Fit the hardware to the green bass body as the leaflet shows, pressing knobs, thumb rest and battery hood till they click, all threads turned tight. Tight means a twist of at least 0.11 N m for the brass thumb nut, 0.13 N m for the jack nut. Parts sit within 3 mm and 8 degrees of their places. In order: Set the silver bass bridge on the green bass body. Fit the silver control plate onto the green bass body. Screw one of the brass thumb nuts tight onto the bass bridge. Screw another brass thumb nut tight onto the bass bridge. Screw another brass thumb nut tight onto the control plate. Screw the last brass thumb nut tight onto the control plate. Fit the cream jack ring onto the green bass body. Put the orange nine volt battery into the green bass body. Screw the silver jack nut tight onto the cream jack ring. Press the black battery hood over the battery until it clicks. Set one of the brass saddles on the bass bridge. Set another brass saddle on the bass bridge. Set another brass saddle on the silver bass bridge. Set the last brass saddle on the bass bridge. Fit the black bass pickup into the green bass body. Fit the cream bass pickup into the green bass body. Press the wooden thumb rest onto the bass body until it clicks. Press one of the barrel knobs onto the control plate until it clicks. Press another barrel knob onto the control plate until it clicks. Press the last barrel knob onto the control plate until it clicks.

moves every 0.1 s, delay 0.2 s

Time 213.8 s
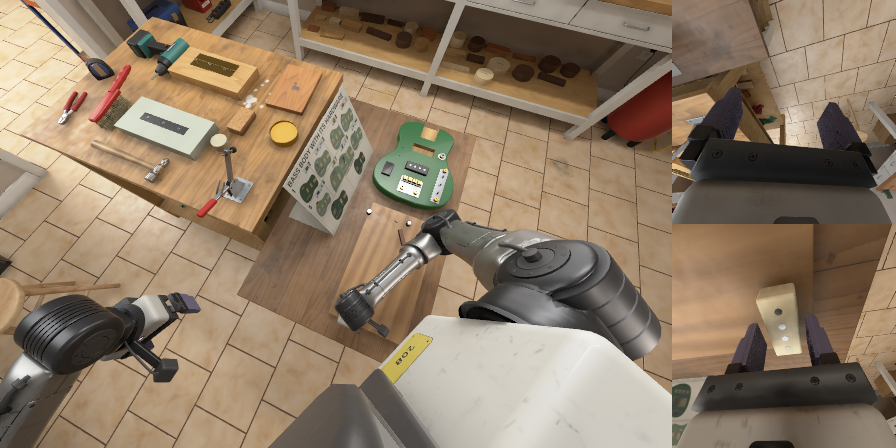C569 R508694253500600500461500408050e572648303 L411627247500600500425500434094e382592172

hold
R500500500500500500460
R500500500500500500460
R500500500500500500460
hold
R500500500500500500460
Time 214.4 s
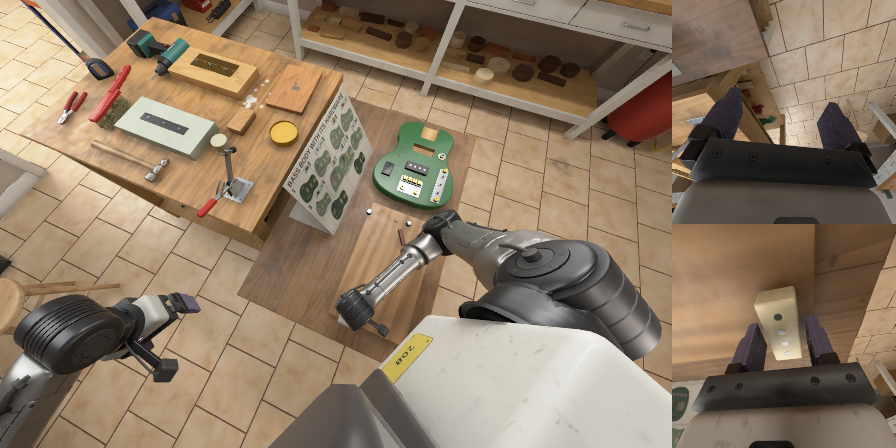C569 R508695253500600500461500408047e572648303 L411627247500600500425500434094e382592172

R500500500500500500490
R500500500500500500490
R500500500500500500490
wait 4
R500490501
R502479504e498496508
R508470516e505489518
R515466530e516481525
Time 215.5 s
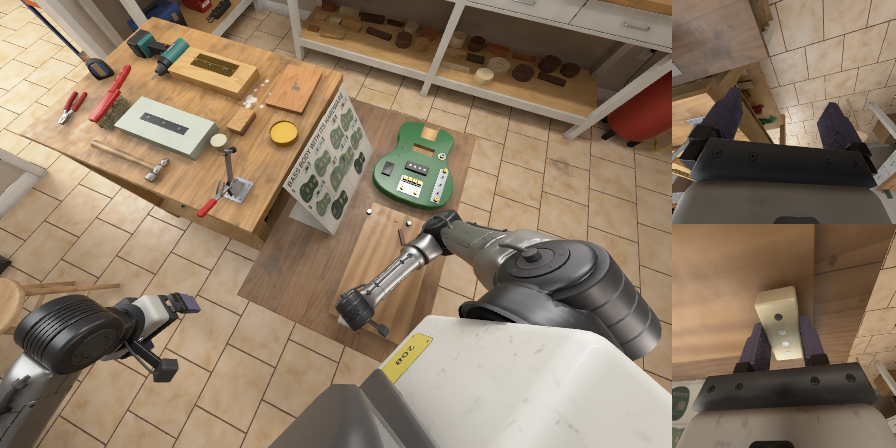C569 R508693253500600500462500408037e572648303 L412627247500600500425500434094e382592172

R522473543e530471531
R527486551e540462533
R529495555e545456531
R529498556
R529499556
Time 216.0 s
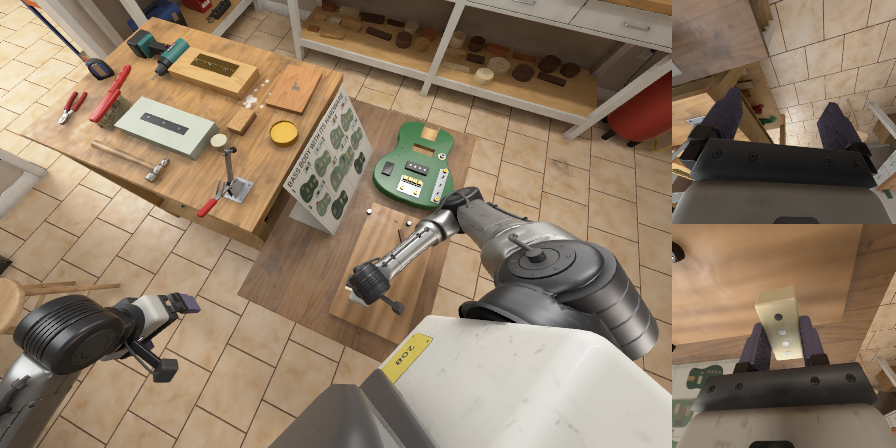C569 R517680270499600500462500408037e584636317 L411627247500600500425500434094e382592172

R529500556
R529500556500501499500
R529500556
R528500556
R529500556
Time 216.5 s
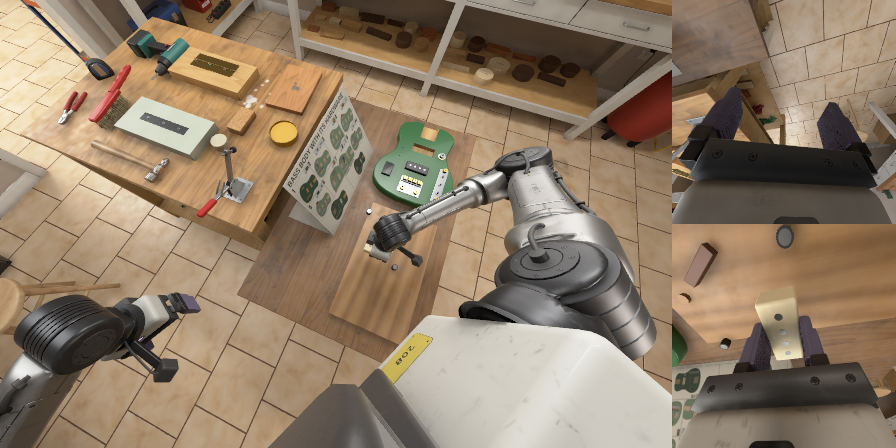C569 R532680301500600499461500408037e606610327 L412627247500600500425500434094e382592172

R529499556
R529499556
R528499556
R529500556
R529500556
